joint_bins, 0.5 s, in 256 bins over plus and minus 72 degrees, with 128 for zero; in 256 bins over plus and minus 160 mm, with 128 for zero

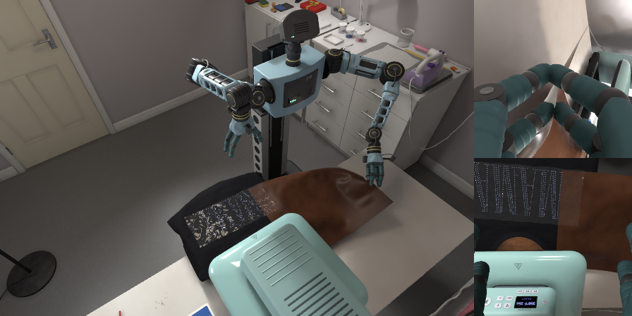R joints 29 133 -12 108 -47 99 95, 304 -434 1181, 0 0 -100, 0 100 0, 112, tips 19 -66 131, 19 66 131, -19 66 131, -19 -66 131. L joints 87 41 -121 101 -8 -22 -78, 584 62 862, 68 -53 -50, 39 -31 87, 0, tips 19 2 131, 19 -7 133, -19 -5 132, -19 6 132. Torso joints 675. Camera 995 -825 1991, -59 31 -74, 53 85 -7

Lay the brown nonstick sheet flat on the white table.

128 128 128 128 128 128 128 255 128 128 128 128 128 128 128 128 128 128 128 128 108 138 148 104 109 156 130 0 128 128 128 128 128 128 128 128 128 128 128 128 128
